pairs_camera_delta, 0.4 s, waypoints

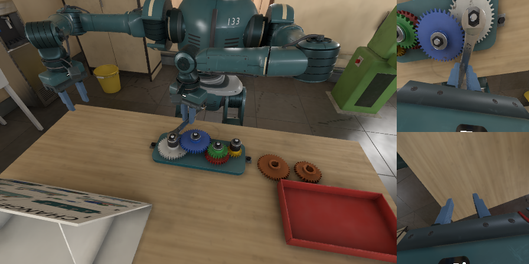R -397 -98 635, -3 72 70, -40 63 -66, 46. L -34 -46 658, -3 71 70, -84 -39 37, 17. Base. Camera 502, 3 -72 -69

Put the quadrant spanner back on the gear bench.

R: position x=+0 y=+0 z=+0 | L: position x=-1 y=-10 z=+8 rotation rx=-0.3 ry=-2.0 rz=-2.3 grip=-17 | base forward=-1 left=+0 turn_left=+0.0
